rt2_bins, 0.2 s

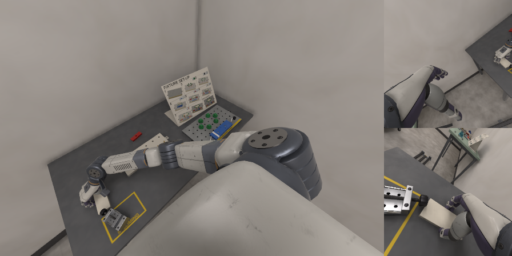R 524 167 15, 0 0 -100, 13 99 0, 49, tips 15 14 124, 24 78 125, 7 78 125, -10 41 57, -21 41 52. L 332 511 484, 0 0 -100, -100 0 0, 96, tips 15 12 123, 21 -106 124, 4 -106 125, -13 -107 122, -28 -104 102. Base. Head -45 50. Camera 104 -54 721, 45 -45 -77, -71 -71 0

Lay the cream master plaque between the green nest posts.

0 133 128 137 128 128 128 164 128 128 128 128 128 128 128 128 128 128 128 128 128 128 128 128 128 128 128 128 128 0 128 128 128 128 128 128 128 128 128 128 128 128 128 128 128 128 128 128 128 128
